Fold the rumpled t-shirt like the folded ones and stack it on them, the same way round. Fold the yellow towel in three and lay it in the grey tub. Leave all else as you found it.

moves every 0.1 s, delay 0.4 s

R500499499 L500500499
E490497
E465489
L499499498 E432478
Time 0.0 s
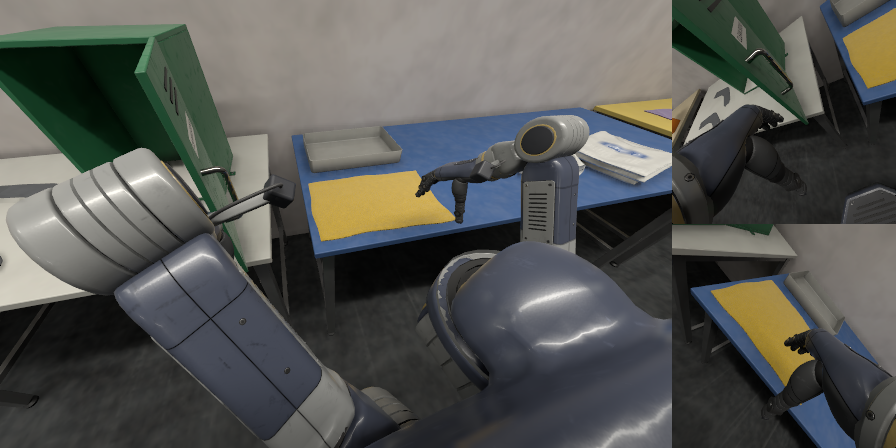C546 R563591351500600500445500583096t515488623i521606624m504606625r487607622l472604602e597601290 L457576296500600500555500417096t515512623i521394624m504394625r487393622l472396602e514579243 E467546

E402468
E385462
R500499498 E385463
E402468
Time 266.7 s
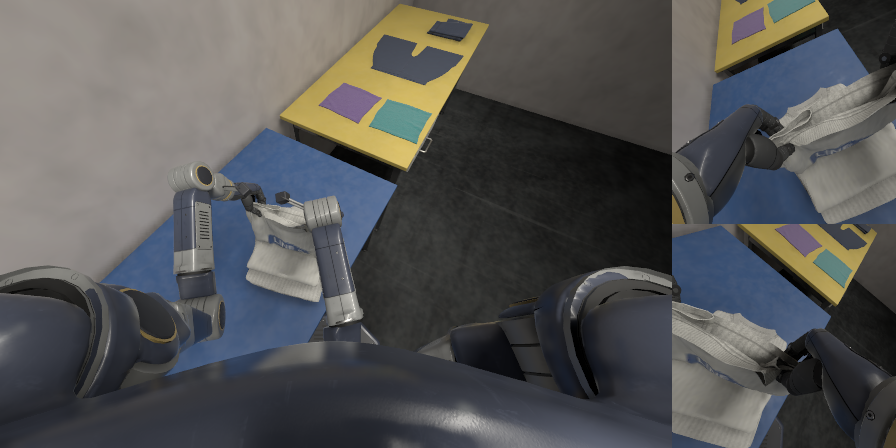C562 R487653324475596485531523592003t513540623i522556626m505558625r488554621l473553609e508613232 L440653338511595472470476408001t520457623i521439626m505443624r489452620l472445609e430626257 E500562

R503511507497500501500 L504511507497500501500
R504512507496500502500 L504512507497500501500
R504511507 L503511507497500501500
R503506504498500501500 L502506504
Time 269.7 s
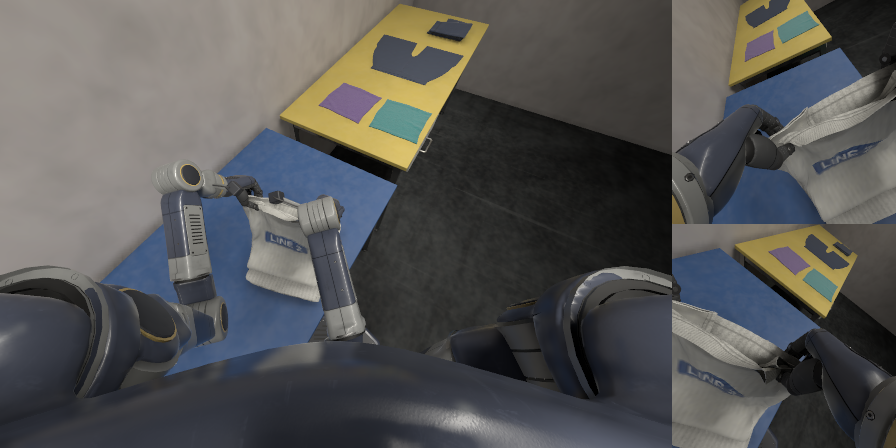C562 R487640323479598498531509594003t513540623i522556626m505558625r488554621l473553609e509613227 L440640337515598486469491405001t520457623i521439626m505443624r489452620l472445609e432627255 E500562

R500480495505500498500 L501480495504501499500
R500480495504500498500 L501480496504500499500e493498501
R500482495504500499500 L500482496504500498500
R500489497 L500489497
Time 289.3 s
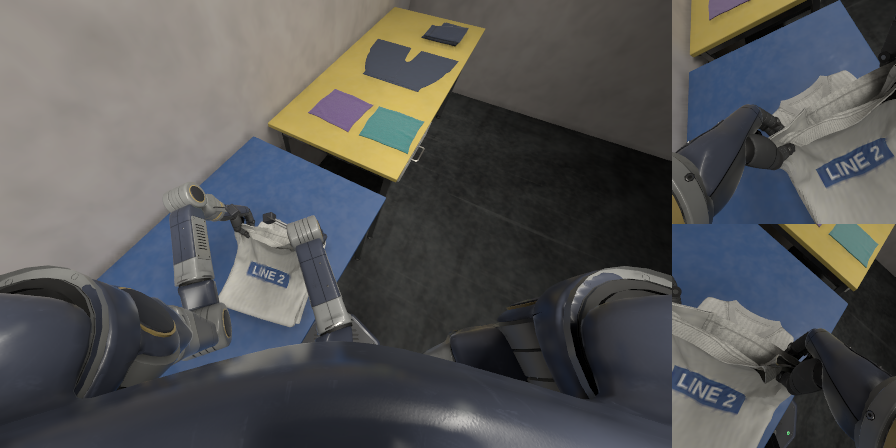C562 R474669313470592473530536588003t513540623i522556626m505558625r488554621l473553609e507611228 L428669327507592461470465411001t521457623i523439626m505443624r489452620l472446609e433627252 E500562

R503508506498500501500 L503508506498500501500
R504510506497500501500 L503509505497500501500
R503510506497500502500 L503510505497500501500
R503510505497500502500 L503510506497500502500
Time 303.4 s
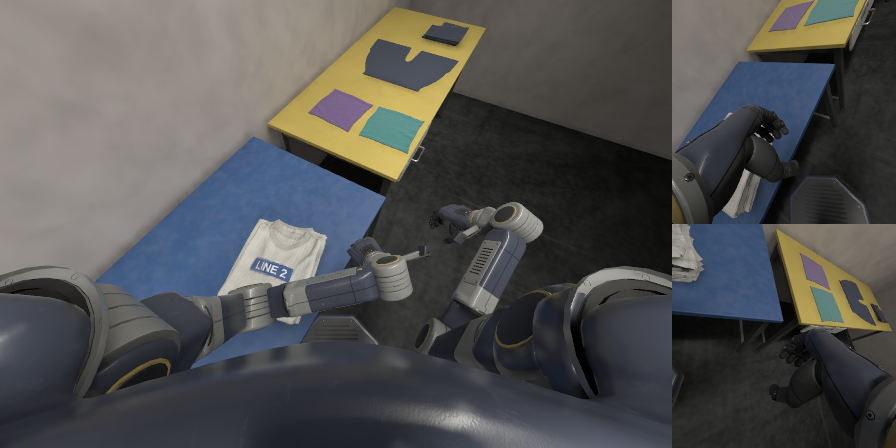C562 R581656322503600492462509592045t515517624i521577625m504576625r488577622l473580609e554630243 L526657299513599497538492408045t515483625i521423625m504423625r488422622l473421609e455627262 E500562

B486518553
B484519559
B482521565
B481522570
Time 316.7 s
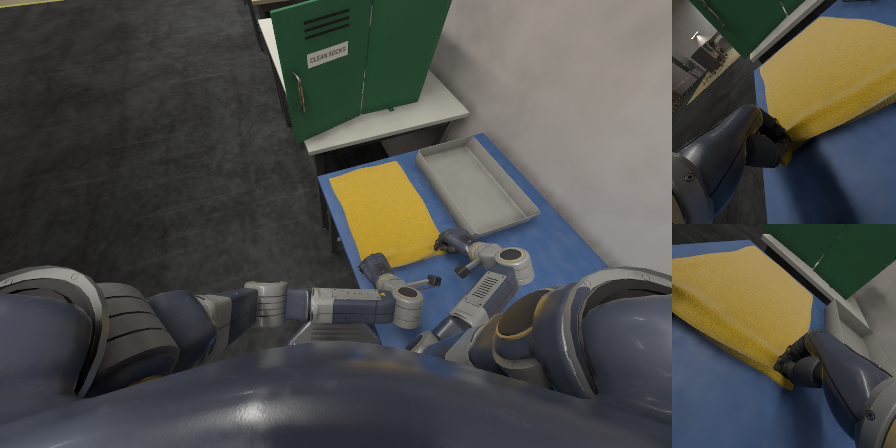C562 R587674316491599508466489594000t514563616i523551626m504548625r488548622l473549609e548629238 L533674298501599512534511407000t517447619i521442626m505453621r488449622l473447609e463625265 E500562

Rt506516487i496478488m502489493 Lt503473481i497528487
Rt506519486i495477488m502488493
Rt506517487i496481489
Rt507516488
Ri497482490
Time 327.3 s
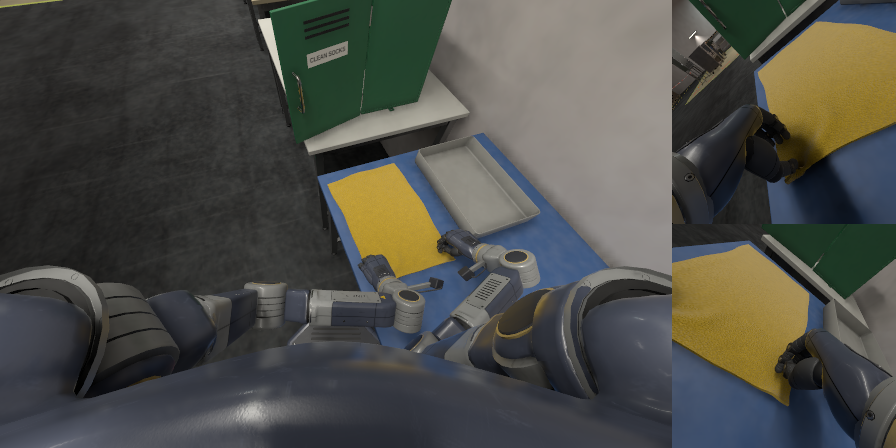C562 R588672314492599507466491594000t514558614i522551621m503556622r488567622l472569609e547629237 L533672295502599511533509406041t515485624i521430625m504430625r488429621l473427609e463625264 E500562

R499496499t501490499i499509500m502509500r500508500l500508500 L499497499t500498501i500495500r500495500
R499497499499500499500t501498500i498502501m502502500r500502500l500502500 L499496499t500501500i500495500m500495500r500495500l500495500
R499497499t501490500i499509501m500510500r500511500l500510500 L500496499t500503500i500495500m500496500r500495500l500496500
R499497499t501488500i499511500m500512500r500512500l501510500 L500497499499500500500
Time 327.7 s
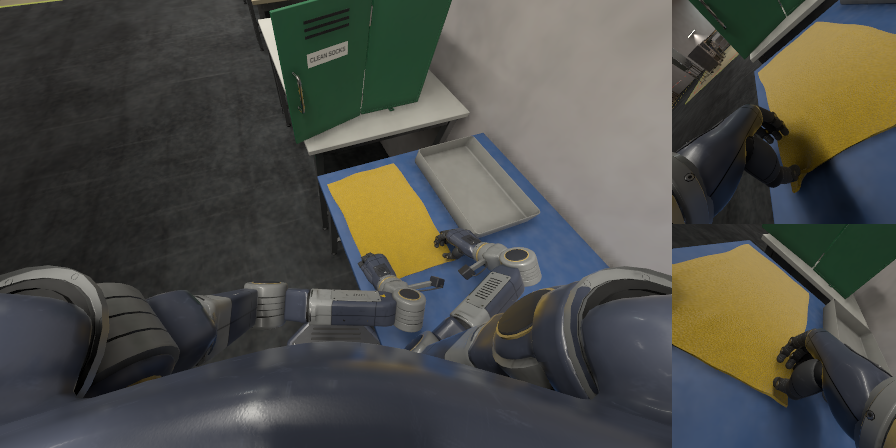C562 R588671314492600506466492594032t513523625i524571624m502570625r487570622l473572609e547629237 L533671295502600510533508406052t515488624i521422625m504422626r488422621l472420609e462625264 E500562

hold
Rt501495499i499505500l500505500
Rm500501500l499503500
hold
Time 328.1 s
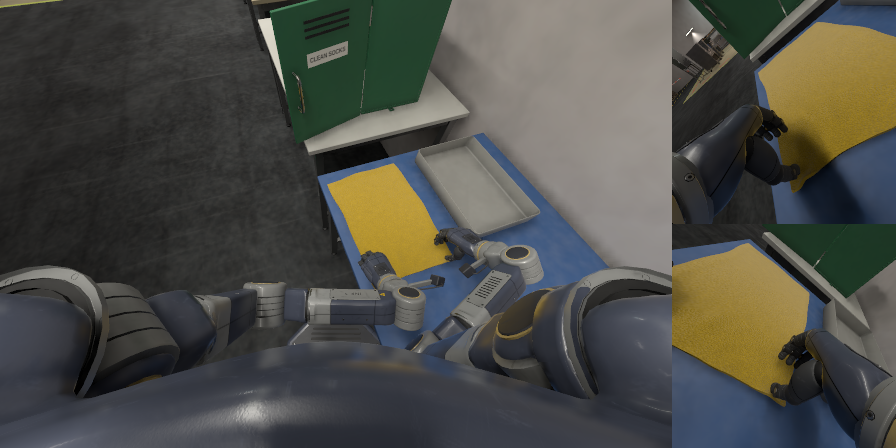C562 R588670314493600505466493594050t514514625i522579626m504579625r487579622l473581610e547629237 L533669295502600509533507406059t515490624i521416625m504416626r487416621l472413609e463625265 E500562

hold
R498501501499500499500t500501500i500499500m500499500r500499500l500499500 L501503499499500500500t500499500i500501500m500501500r500501500l500501500
R497504502498500498500i500501500m501500500r500498500l500498500 L503505499498500500500t500498500r500502500l500502500
R497505503498500498500t500507500i500497500m500498500 L503506499498499500500t501493500i500503500m500502500
R498505502t500501500i500498500 L503506499498499500500t500499500i500501500m500501500
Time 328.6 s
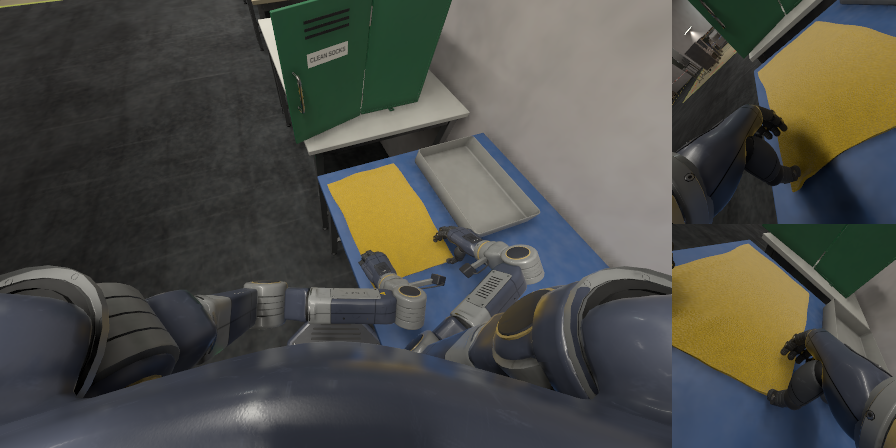C562 R588670314493600505466493594060t515510624i521584626m504584625r487585622l472587610e547629237 L533669295502600508533507406060t515491624i521416625m504416626r487415621l472413609e463625265 E500562

R498503501499500499500t500507500i500496500r500496500l500496500 Li500501500
Rt500498500i500499500r500500499l500500499 Lt500502500
R499499499r500501500l500501500
Ri500501500 L499500499
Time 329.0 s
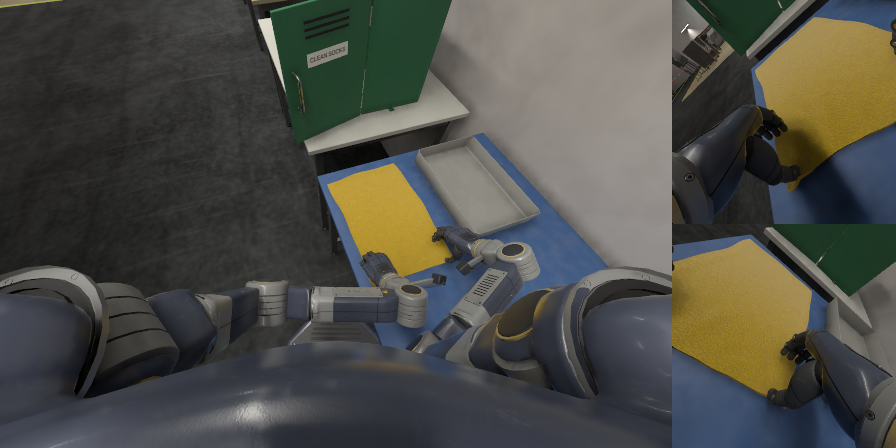C562 R587672315495600502466496594054t515514624i521583626m504583625r487583622l472585610e548629237 L535672295502600505534504406054t515487624i521418625m504417626r488417621l472415609e465624265 E500562

hold
hold
R499500499
R499501499 L499501499
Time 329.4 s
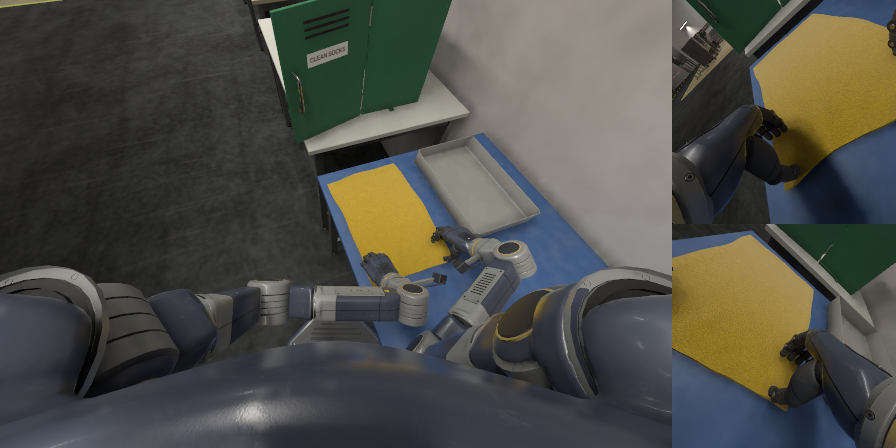C562 R587672315496600502466497594054t515513624i521581626m504582625r487583621l472585609e548629237 L535672295502600505534504406056t515489624i521418625m504417626r488417621l472415609e465624265 E500562

R499502499
R499502499 L499501499
R499502499
R499502499 L499501499
R499502499
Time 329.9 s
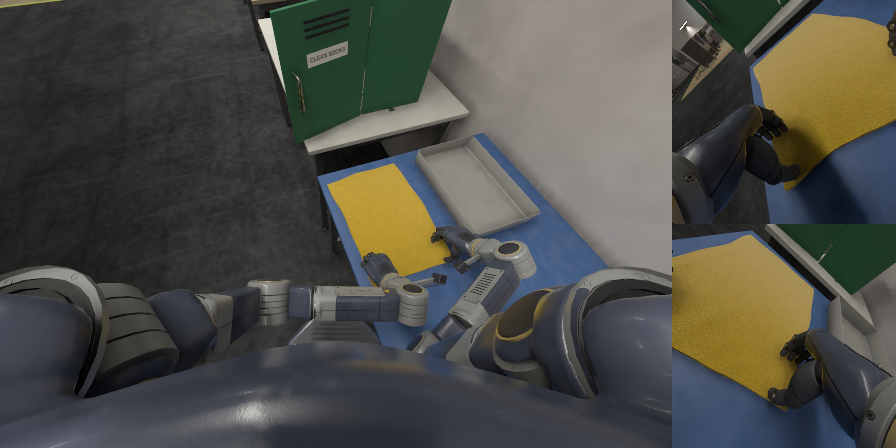C562 R587673315496600502466497594055t515512624i521582626m504582625r487583622l472585610e548629237 L535673295502600505534504406056t515489624i521418625m504417626r488417621l472415609e465624265 E500562

R499502500t500501500r500496500l500497500 L499501500r500504500l500503500
Rt501509500i500496500m500498500r500494500l500494500 L499501501t500491500i500504500m500503500r500506500l500506500
R498502501t501518498i500491499m500496499 L499501502t501483498i500509499m500505499
R498502502t501524496i500488498m500494499r500496500l500497500 L499501502t501477497i500512499m500507499r500504500l500503500
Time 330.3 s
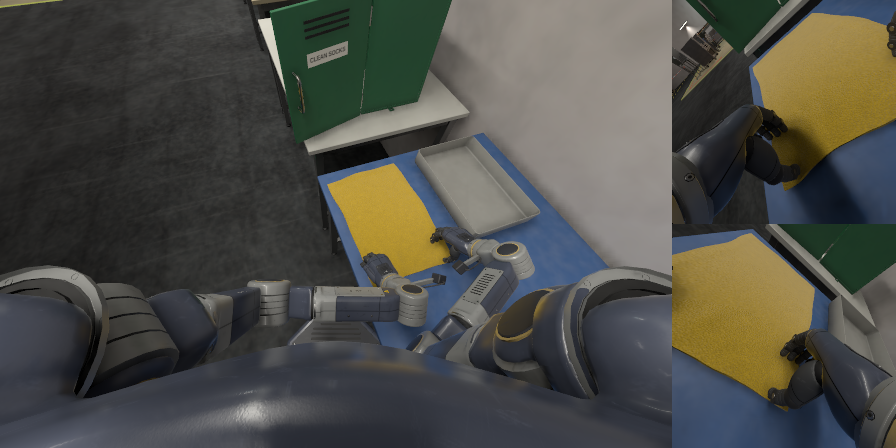C562 R587674315496600502466497594056t515512624i521582626m504582625r487583622l472585610e548629237 L535673295502600505534504406056t515488624i521418625m504417626r488417621l472415609e465624265 E500562

R498502502t501520496i500489498m500493499r500496500l500496500 L498501502t502480496i500512499m500508499r500505500l500504500
R498501502t501514497i500491499m500492500r500494500l500494500 L498500502t501486497i500510499m500508499r500507500l500507500
R498501501i500492500m500492500r500493500l500493500 L499500501t501491498i500508499m500508499r500508500l500508500
R498501501t500505499i500493499m500493500r500493500l500494500 L499500501t500498500r500507500l500507500
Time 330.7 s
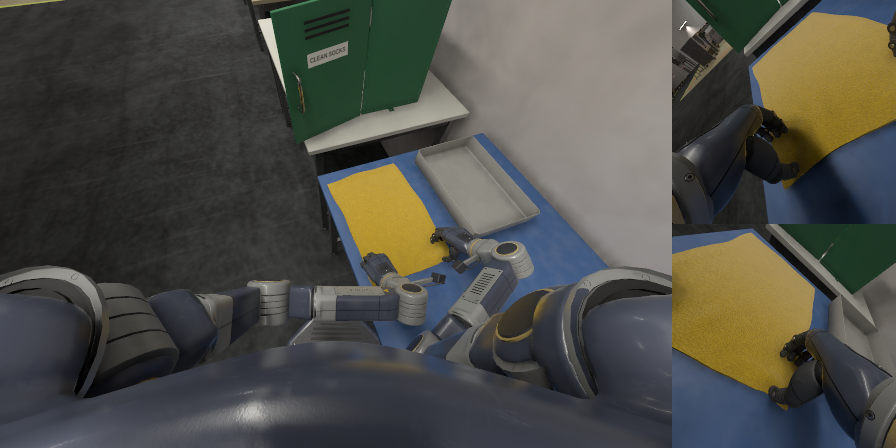C562 R587674316496600502466497594041t516522623i521576625m504580625r487578622l473579610e548630238 L535674296502600505534504406041t515478624i521424625m504421625r488422621l472421609e465624266 E500562

R499501501t500504500i500494499m500494500r500494500l500494500 L499501502t499502501i500502500m500505500r500506500l500506500
R499501501t500500501i500497500r500495500l500495500 L498501502t499505502i500500501r500505500l500505500
R499502501t500501500i500498500m500497500r500496500l500495500 L498501502t499502502i500500501r500504500l500504500
R498502501t500502500i500497500m500497500r500496500l500496500 Lt500497500i500503500m500503501r500503500l500503500
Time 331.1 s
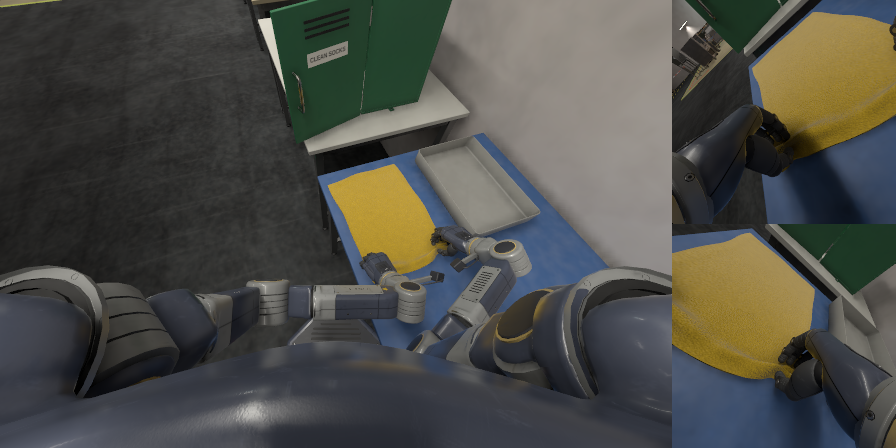C562 R586674317496600502466497594014t517539620i521565624m504570624r487570622l473573610e548630238 L535674297502600505534504406012t517460620i521436624m504430624r488430621l472428609e464624265 E500562

R498501501t500503499m500497500 L498502501t500494499i500504499m500503500r500503500l500503500
R499502502t500508498i499495499m500496500r500498500l500498500 L498502502t501489496i500507498m500505499r500503500l500503500
R499502502t500509497i499494499m500496500r500498500l500498500 L498502502i500507498m500505499r500503500l500503500
R498502502r500498500 L498502502t501490496
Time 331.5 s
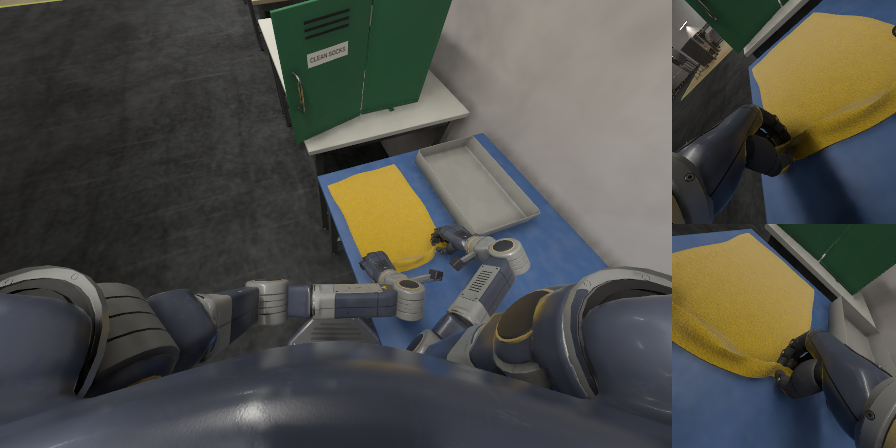C562 R586675318496600502466497594008t517540621i521561624m504565624r487564622l473566610e549630238 L535674298502600505534504406012t516463622i521438624m504435624r488436622l472434609e464624266 E500562

R498502502t501510497i500493498m500497500r500498500l500497500 L498502502i499507498
R499502502t501511496i500493498m500497500r500498500 L498502502t500490497m500503500r500501500l501501500
R499502502 L498502502r500501500l501501500
R498502502t501511496i500492498m500497500r500498500l500498500 L498502502i500507498m501503500r500501500l500502500
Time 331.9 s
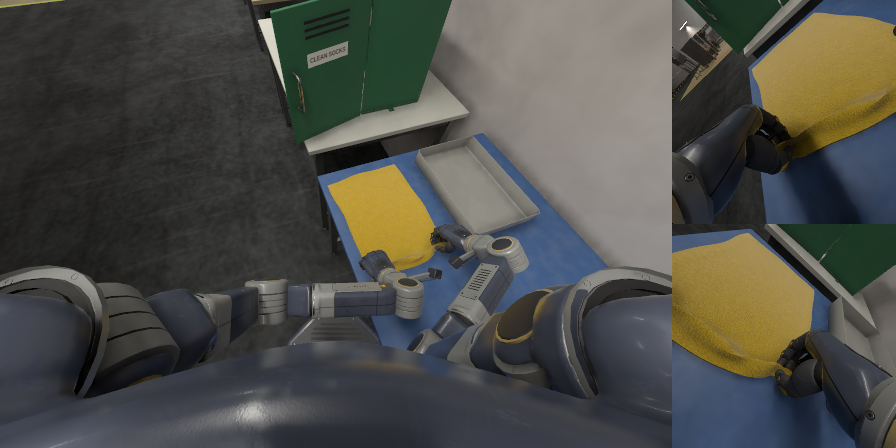C562 R586675319496600502466497594005t516541621i520560624m504562623r488561622l473563610e549630239 L534674299502600505534504406004t517459621i521440624m504439623r488440621l472438609e464624266 E500562

R498502502t501512496 L498503503t500489496i500509498m501503499r500502500l500502500
R498502502m500497499 L498503503m500504499
R498502502t500513495i500491497m500496499r500499500l500498500 L498502502m500504499l500501500
Rr500499500 Lt500488495r500501500l500501500
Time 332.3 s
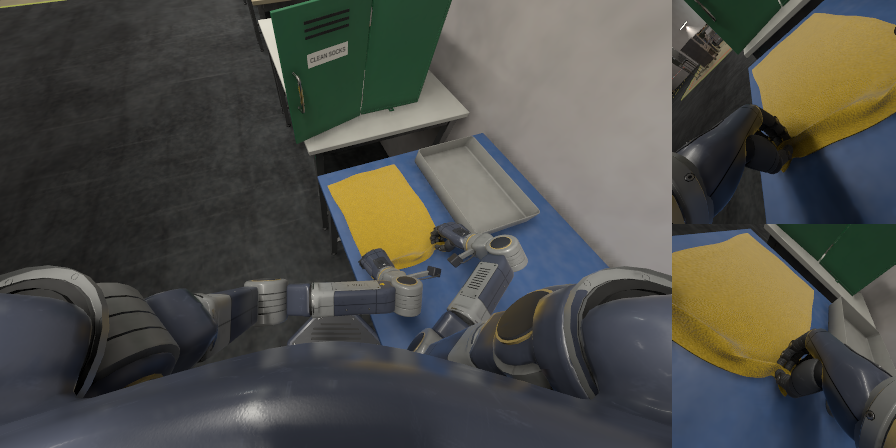C562 R585674321496600502466497594004t517541621i521559624m504560624r488558621l473561610e550630239 L534674300502600505534504406003t517458621i521440624m504440624r488442621l473440609e463624266 E500562

L498503501i500509497l500501500
Rt500513495i499491497r500499500 Lm500504499l500501500
R499502500
Rt500514495 Lt500487495i499509497
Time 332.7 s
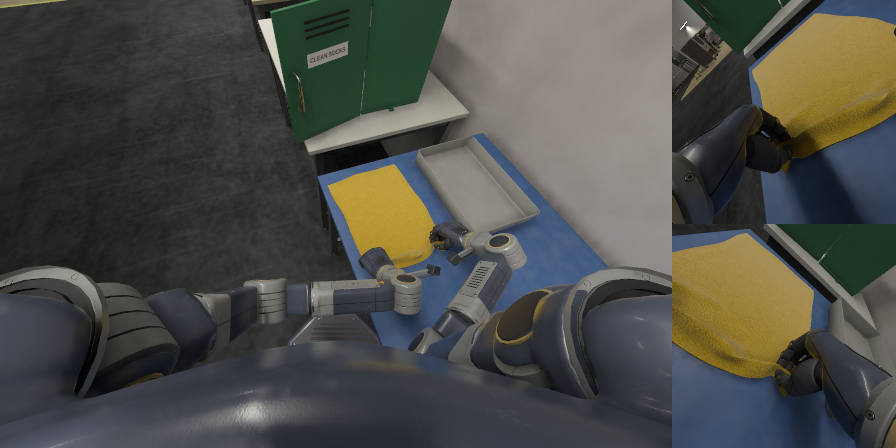C562 R585674321496600502466497594003t517541622i521559624m504559624r488557621l473558610e550630239 L534674301502600505534504406002t517459622i521441625m504441624r488444621l472441609e463624266 E500562

Rm501496499 Lr500501500l500501500
hold
Ri500490497r500499500l500499500
Rm500495498
Rt500514494
R498501500 L498501500
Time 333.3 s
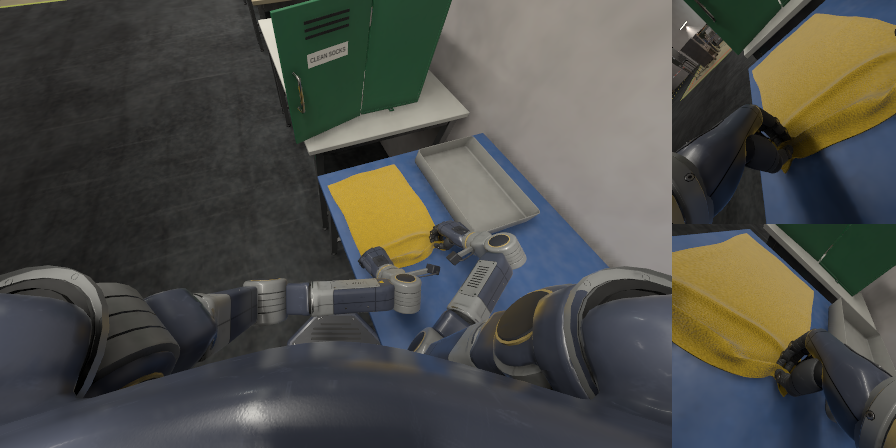C562 R585674322496600502466497594003t517541622i521559625m504559625r488555621l473557610e550630239 L534674301502600505534504406002t517458622i521442625m504442624r488445621l472443609e463624266 E500562

R498496501t500515494i499490496 L498496501499500500500
R498490501499500500500 L498491502498500500500m501504499
R498486502498500500500l500499500 L498487502498500500500i500510497
R498485502 L498485501498500499500t501487495l500501500
R499485502499500499500 L498485501t500486495r500501500
R498485502499500499500 L498486502498500500500i499510496m500505498
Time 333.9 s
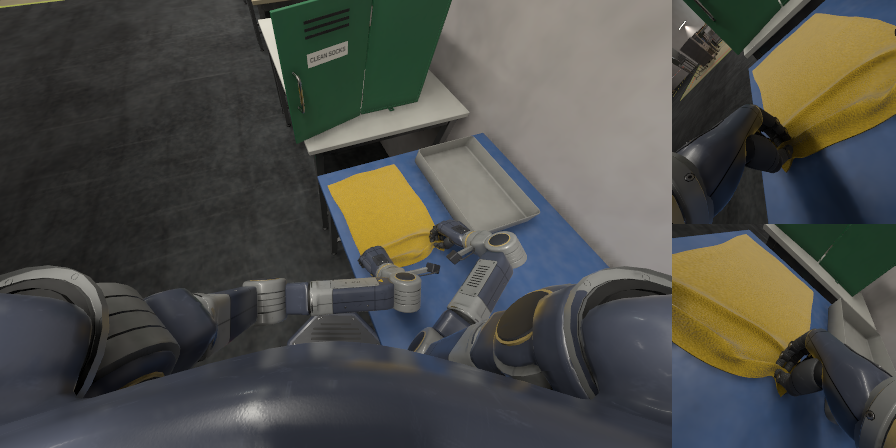C562 R585671322496600501466498594003t517541622i521559625m504559624r488555621l473557610e550630239 L533672302502600503534502406002t517458622i521441625m504442624r488445621l472443609e463624266 E500562

R497488505497500499500i499489497 L498488506497500499500i499511496
R497489509495500498500 L496490509496501498500t500485494r500501500l500501500
R496489510495500498500r500499500 L495490510495500498500
R495490510495500498500t501516494m500495499 L495490510494500498500m500506498
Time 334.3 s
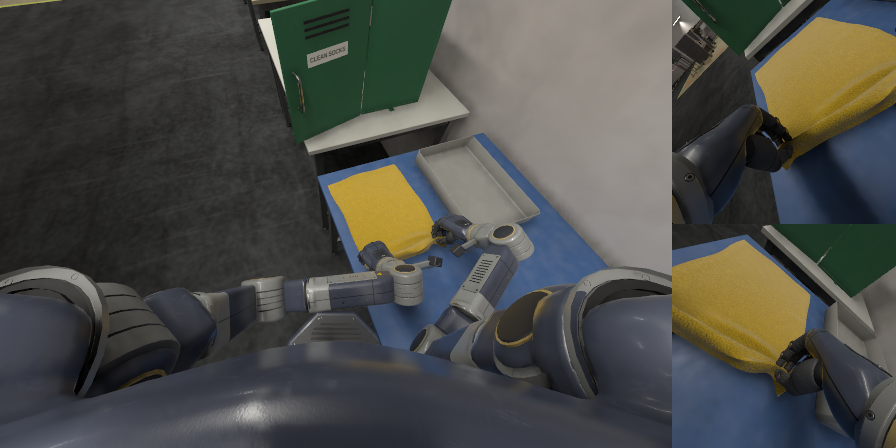C562 R584666323496600499466500594003t517541622i521559625m504559624r488555621l473556610e552630241 L533666303503600501534499406002t517458622i521441625m505442625r488446621l472444609e463624267 E500562

R495490510495500498500l500499500 L496490509495500498500
R495490509495500498500i500489496m501494498r500499500 L496490509495500498500
R496489509495500498500t501517493i500488496m501494498r500498500 L495490510495500499500i499512496
R495490510494500498500l500499500 L495490510495500498500
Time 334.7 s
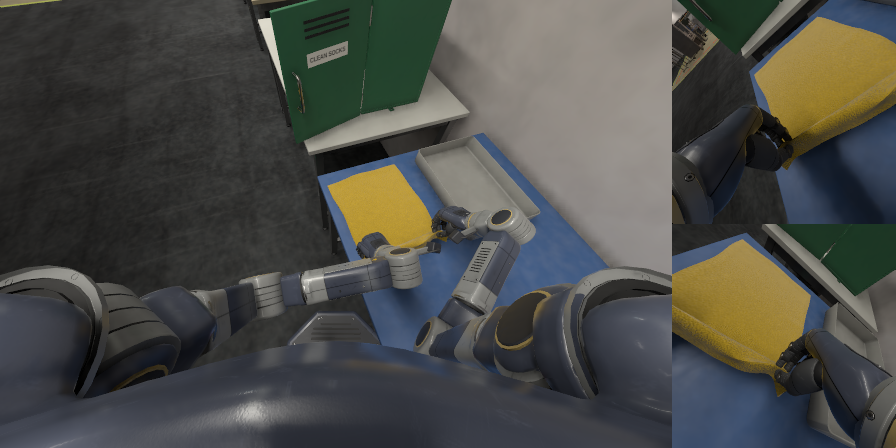C562 R583661328500600490466509594002t517541623i521558625m504558625r488554621l473556610e557630245 L531661307507599492533490406001t517458622i521441625m504442625r488447621l472445609e462624268 E500562

R494494513493500498500 L495494512493500497500r500501500
R494498515492500497500 L494498516492500497500l500501500
R493499516492500497500m500494498 L493500517492500497500
R493499516492500497500 L493500516492500497500t500484493
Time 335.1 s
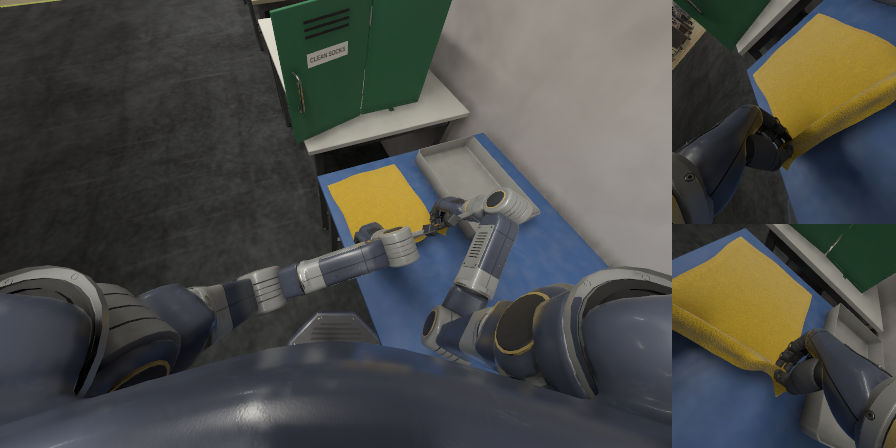C562 R581657331502598483467517593002t517541623i522558625m504558625r488552621l473555610e561629252 L530657311509598485533483407001t517458623i521442625m504443625r488447621l472445609e461623271 E500562

R493499516492500497500t500519493l500499500 L493500516492500497500
R493500516492500497500 L493501515492500497500
R494505515492500497500t500519492i498488496 L493505514492500497500
R494509513493500497500t500519492m500493498r500499500l500499500 L494509513492500497500i499512496
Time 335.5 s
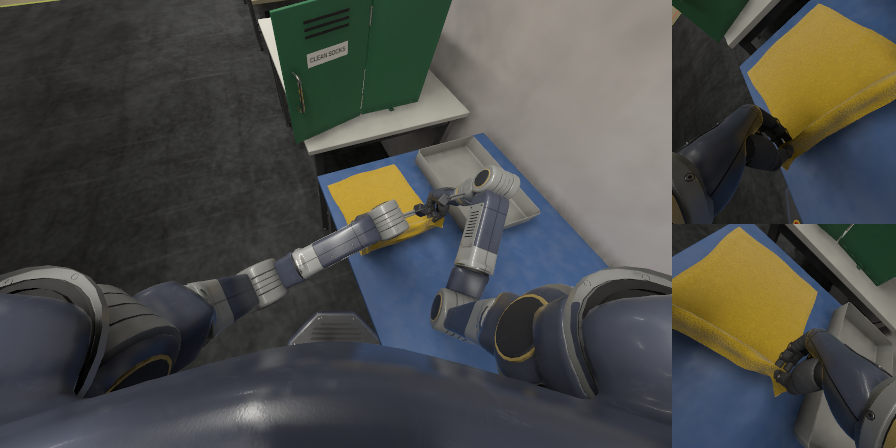C562 R579657338507595470468530590002t517540624i522557625m504557625r488552621l473554610e566626262 L527657318513595473532470410001t517458623i521442625m504443625r488448621l472446609e461621274 E500562

R495511512493500497500 L494511513492499497500
R495511512493500497500t501520491i500487495 L494511513493499497500m500505498
R494510513493500497500i500487495r500499500l500499500 L495511512493500497500
R495509511493500498500r500499500 L495510511493500498500m501505498
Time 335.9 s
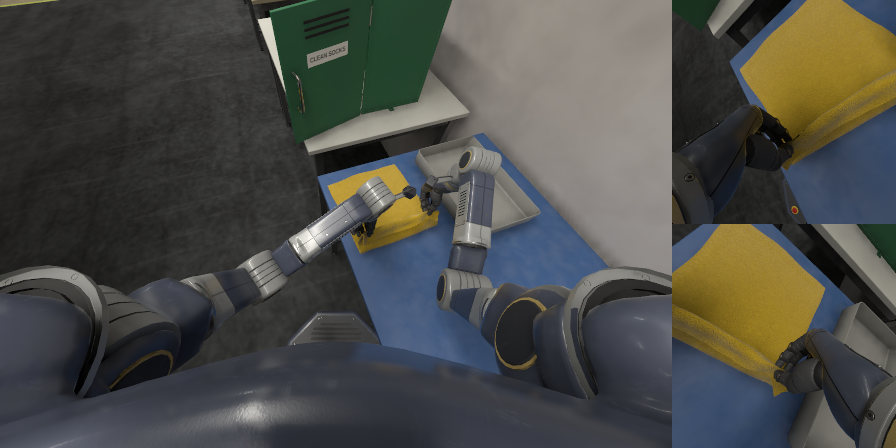C562 R576659344511590458469543585002t517540624i521557626m504557625r488552621l473553610e569622272 L525659324517590460530457415001t517458623i521442625m504443625r488448621l472446609e461620277 E500562

R497505506m501494497 L496506507496500499500
R498501501500500499500
R499499499
hold
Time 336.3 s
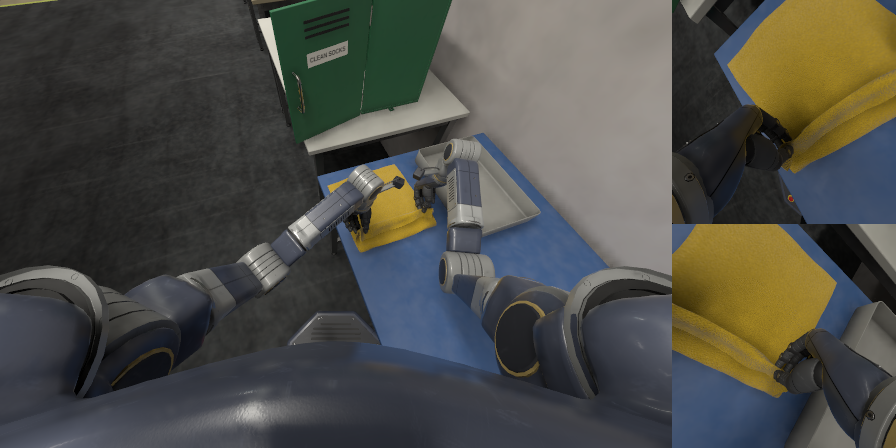C562 R575664350514584447471555579001t517540624i522556626m503556625r488550621l473552610e570617281 L523664330521584450529445421001t517459623i521442626m504443625r488448621l472446609e462617281 E500562

hold
hold
R500499498 L500499499
R500498497t500515494i499491497m500496498r500502500l499502500 L500498497t500489496i500509497m500503499r500498501l500498500
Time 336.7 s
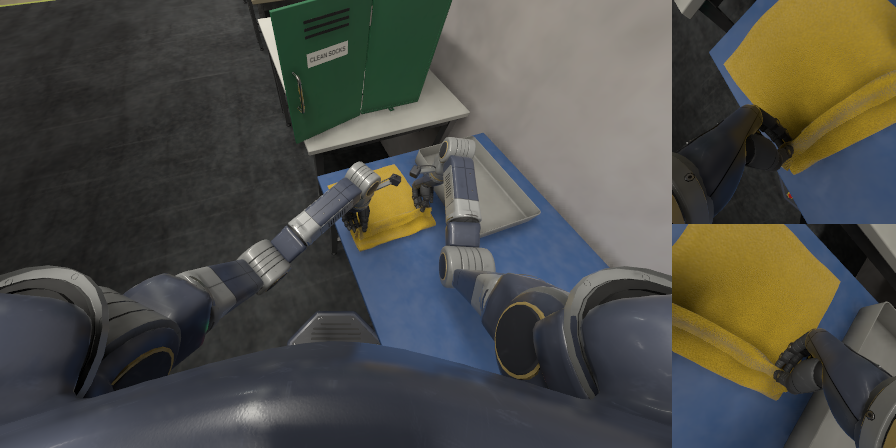C562 R574664350515584448472554579001t517540624i522556626m504556625r488550621l473552610e570617282 L523665330521584450529445421001t517459623i521442626m505443625r488448621l472446609e461617282 E500562

R500498497t498503498i499498498m500501499r500507500l499507500 L500498496t499500500i500502499m500499500r500495501l500494500
R500498497t498496500i499502500m500503500r500509500l498509500 L500498496t498508501i500497499m500496500r500491500l501493500
R500498496t498491500i500507500m501507500r500509500l500508500 L500498497t498511501i499495499m500494500r500491500l500492500
R500498497i500505500m501505500l501506500 L499498497t498509501i500496500r500495500
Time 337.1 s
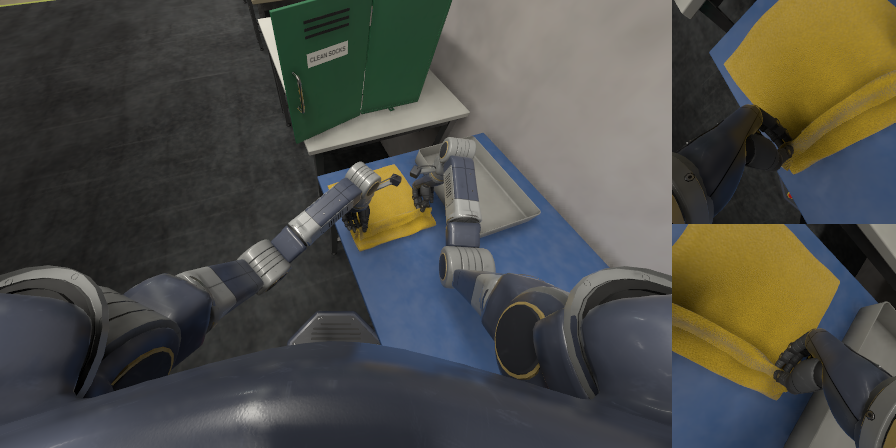C562 R575664350515584448472554579001t517540624i522556626m504556625r488550621l473552610e570617281 L523664330521584450529445421001t517459623i521442626m504443625r488448621l472446609e462617281 E500562

R500498497t499490500i500508500m500507500r500508500l500508500 L499498497t499508501i500494501m500494501r500494500l500493500
R500498497t500496500i500503500m500503500r500505500l500505500 L500498497r500495500l500494500
R499498496t500495500i500506500m500506500r500507500l500507500 Lt500505500i500495500m500495500r500493500l500493500
R499498497 L500499497t500502500i500498500m500498500r500497500l500497500
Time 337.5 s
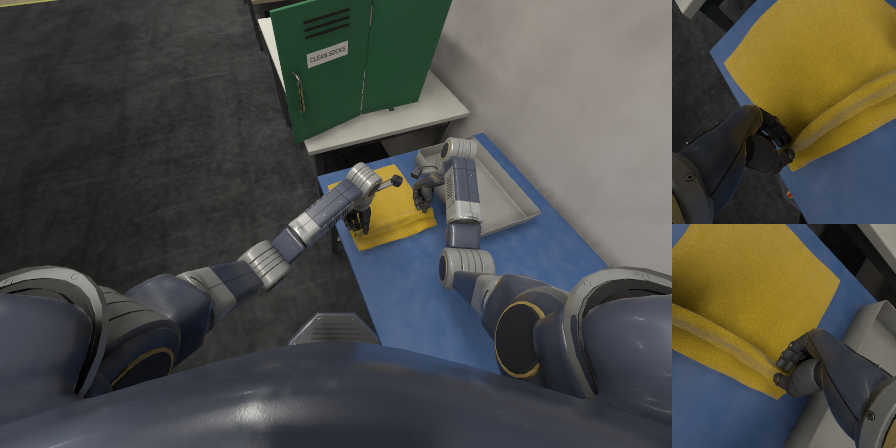C562 R575664349515584448472554579014t515532624i521562625m504562625r488561621l472562610e570617280 L523664329521584450528445421016t515469624i521438625m504438625r488438622l472437609e461617281 E500562

R500498497t500494500i500506500m500506500r500506500l500506500 L500498497500500499500t500505500i500495500m500495500r500495500l500495500
R500497497t500496500i500503500m500503500 L500498497t500503500i500497500m500497500r500498500l500498500
R500497497t500494500i500505500m500505500r500506500l500506500 L499498497t500506500i500494500m500494500r500494500l500494500
R500498497r500504500l500504500 L500498497t500502500i500498500m500498500r500498500l500498500
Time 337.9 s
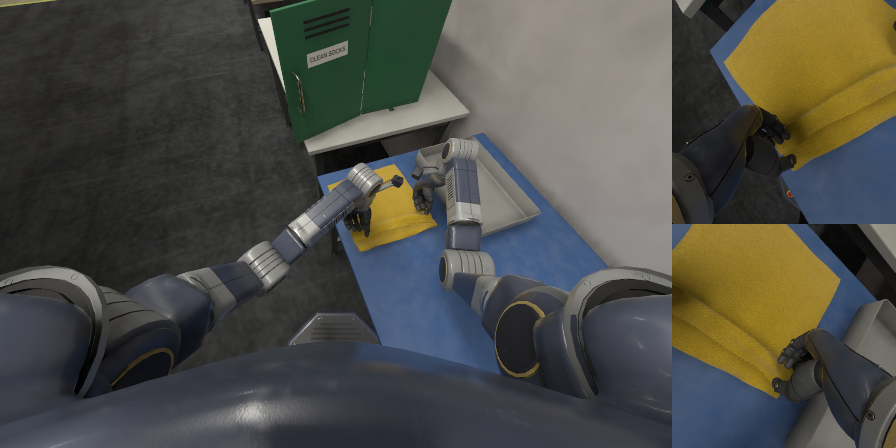C562 R575663348515584448472554579028t515526624i521569625m504568625r488569621l473571610e570618280 L524663328521584450528445421027t515474625i521432625m504432625r488431622l472430609e462618281 E500562

R500499497t500494500i500506500m500506500r500505500l500506500 L500499497t500506500i500494500m500494500r500494500l500493500
R500498497t500496500i500503500m500504500l500503499 L500498497t500503500i500498500m500497500r500498500l500497500
R500498496t500494500i500505500m500506500r500505500l500505499 L500498496t500507500i500493500m500493500r500493500l500493500
R500498496t500496500m500503500 L500498496t500502500i500498500m500498500r500498500l501498500
